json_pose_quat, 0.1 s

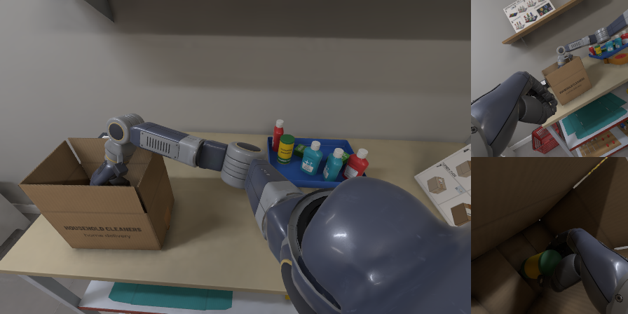R 627 -110 112, -5 -11 -99, 44 89 -12, 49, tips 15 15 124, 21 78 126, 4 80 126, -13 74 121, -27 75 109. L 397 343 352, 9 -50 -86, -51 72 -47, 0, tips 15 -41 123, 22 -51 125, 5 -49 125, -13 -51 122, -28 -53 109. Base. Head -45 41. Camera 93 -59 631, 53 -54 -65, -71 -70 0
{"right": {"position": [0.627, -0.110, 0.112], "rotation": [0.014, -0.228, -0.972, 0.060], "gripper": 0.049, "thumb": [0.015, 0.015, 0.124], "index": [0.021, 0.078, 0.126], "middle": [0.004, 0.080, 0.126], "ring": [-0.013, 0.074, 0.121], "little": [-0.027, 0.075, 0.109]}, "left": {"position": [0.397, 0.343, 0.352], "rotation": [0.027, 0.265, -0.928, 0.261], "gripper": 0.000, "thumb": [0.015, -0.041, 0.123], "index": [0.022, -0.051, 0.125], "middle": [0.005, -0.049, 0.125], "ring": [-0.013, -0.051, 0.122], "little": [-0.028, -0.053, 0.109]}, "base": [0.000, 0.000, 0.000], "head": [-0.791, 0.711]}

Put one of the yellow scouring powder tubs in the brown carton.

{"right": {"position": [0.626, -0.110, 0.110], "rotation": [0.014, -0.228, -0.972, 0.061], "gripper": 0.036, "thumb": [0.015, 0.016, 0.124], "index": [0.021, 0.078, 0.127], "middle": [0.004, 0.079, 0.126], "ring": [-0.013, 0.075, 0.121]}, "left": {"thumb": [0.015, -0.044, 0.122], "index": [0.021, -0.048, 0.124], "middle": [0.005, -0.048, 0.124]}, "head": [-0.789, 0.711]}
